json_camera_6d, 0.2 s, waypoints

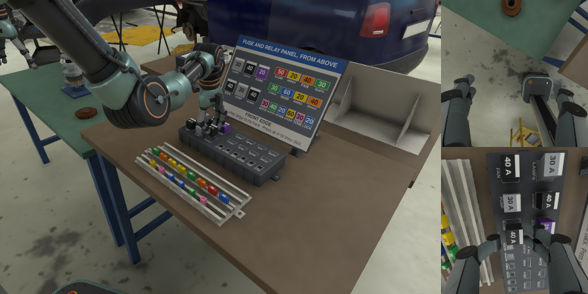R -28 -64 916, 3 78 62, 68 -47 57, 21, tips 0 -19 145, 12 19 146, -12 19 146. L -732 -303 1009, -1 81 59, 96 18 -23, 126, tips 0 75 145, 12 -74 147, -12 -74 147. Base. Camera 1442, 1 -81 -59
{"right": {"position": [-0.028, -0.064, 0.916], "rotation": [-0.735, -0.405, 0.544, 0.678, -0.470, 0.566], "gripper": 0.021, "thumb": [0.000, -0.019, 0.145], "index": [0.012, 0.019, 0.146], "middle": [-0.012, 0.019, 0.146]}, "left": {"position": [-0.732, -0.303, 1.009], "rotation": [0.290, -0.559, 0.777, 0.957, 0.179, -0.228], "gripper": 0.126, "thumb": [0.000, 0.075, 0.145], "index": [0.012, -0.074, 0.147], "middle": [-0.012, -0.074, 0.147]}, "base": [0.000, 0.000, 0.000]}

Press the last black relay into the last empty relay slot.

{"right": {"position": [-0.029, -0.063, 0.917], "rotation": [-0.735, -0.405, 0.544, 0.678, -0.470, 0.565], "gripper": 0.006, "thumb": [0.000, 0.011, 0.127], "index": [0.012, -0.007, 0.135], "middle": [-0.012, -0.007, 0.135]}, "left": {"position": [-0.732, -0.303, 1.009], "rotation": [0.290, -0.560, 0.776, 0.957, 0.179, -0.229], "gripper": 0.126, "thumb": [0.000, 0.075, 0.145], "index": [0.012, -0.074, 0.147], "middle": [-0.012, -0.074, 0.147]}, "base": [0.000, 0.000, 0.000]}
